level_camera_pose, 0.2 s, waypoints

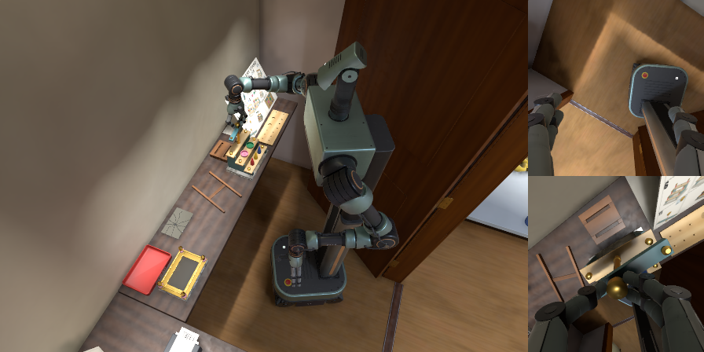R -122 1232 1211, 1 100 -4, 79 2 61, 20, tips 0 -20 145, 12 17 146, -12 18 146. L 143 1440 547, 1 100 -9, -10 9 99, 126, tips 0 75 145, 12 -74 147, -12 -74 147. Base. Camera 1513, 1 81 59, 100 -1 0
R470808553501600496579502561020t500500500i500500500m500500500 L536860387501600491490509599126t500500500i500500500m500500500 B500500500

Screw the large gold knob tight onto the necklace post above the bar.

R469808553501600496577502564024t500499500i500504500m500501500
